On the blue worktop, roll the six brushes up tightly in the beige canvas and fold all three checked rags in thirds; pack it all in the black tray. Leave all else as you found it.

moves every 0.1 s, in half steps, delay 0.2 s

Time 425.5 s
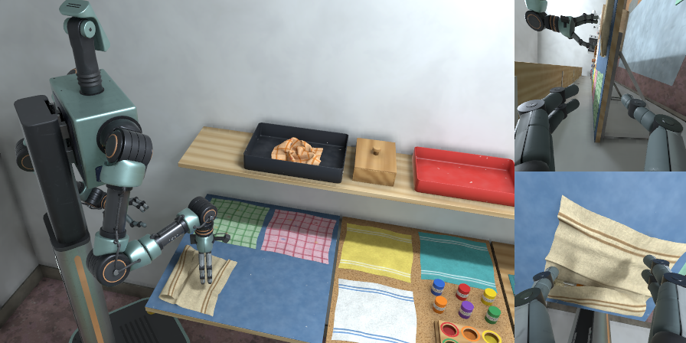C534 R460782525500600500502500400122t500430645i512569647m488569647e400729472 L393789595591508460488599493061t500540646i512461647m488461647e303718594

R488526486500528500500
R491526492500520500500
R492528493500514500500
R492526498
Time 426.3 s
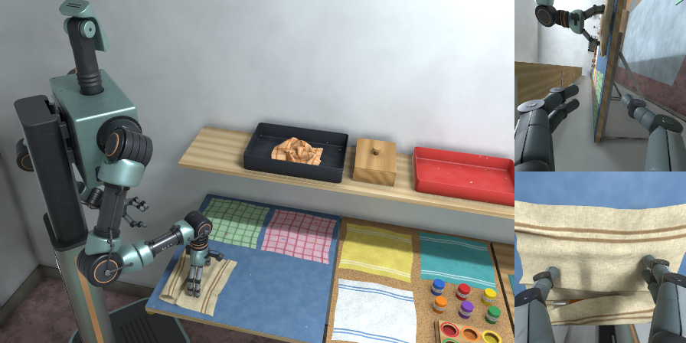C534 R456793521500600500476500403123t500430645i512569647m488570647e395727471 L393789595591508460488599493061t500540646i512461647m488461647e303718594

R504502500500498500500m500499500
R511502498500494500500i500499500
R512502497500492500500
R512502497500490500500
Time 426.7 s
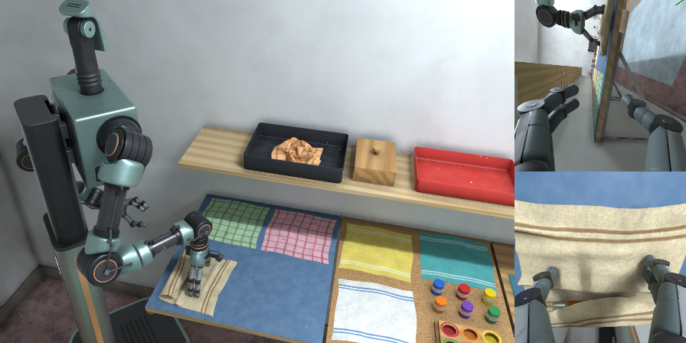C534 R457793521500600500477500403123t500430645i512570647m488570647e396727471 L393789595591508460488599493061t500540646i512461647m488461647e303718594

R511500498500486500500
R511500498500484500500
R511502498500484500500t500501501
R509502499500482500500i500501500
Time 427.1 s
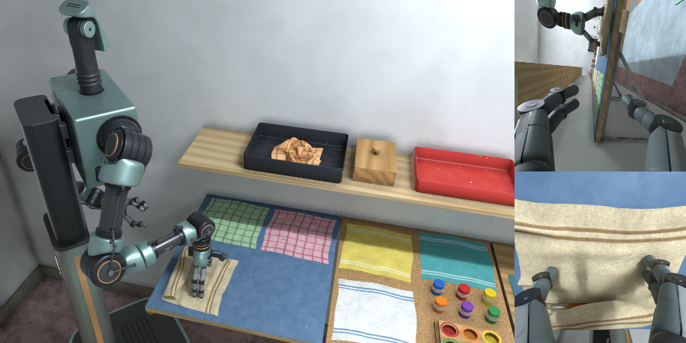C534 R459793520500600499485500401123t500429645i512569647m488569647e399727470 L393789595591508460488599493061t500540646i512461647m488461647e303718594

R509500499500480500500
R509502499500478500500
R509502499500474500500m500501500
R506502499500470500500t500500501
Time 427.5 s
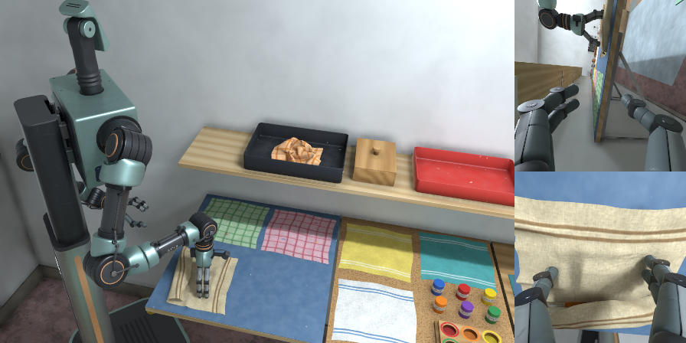C534 R461793520500600500499500400123t500429646i512570646m488569647e401728470 L393789595591508460488599493061t500540646i512461647m488461647e303718594

R506502499500466500500
R504502500500464500500t500501500
R504502500500462500500t500501500
R504502500498462501500
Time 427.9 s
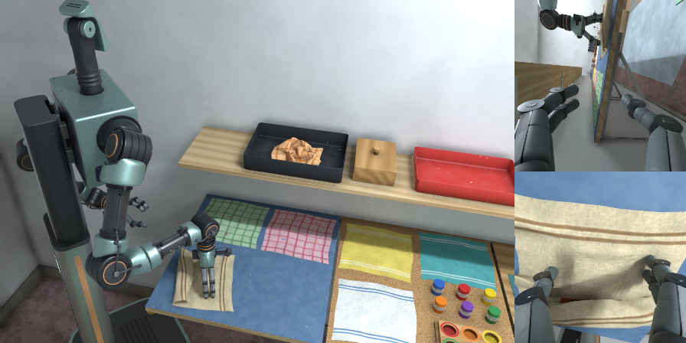C534 R462793520500600500522500402125t500428646i512570646m488570646e402727469 L393789595591508460488599493061t500540646i512461647m488461647e303718594

R504502500498462501500m500501501
R503502501500464500500i500500501
R502502499500464500500
R502502499500464500500t500500499i500500501
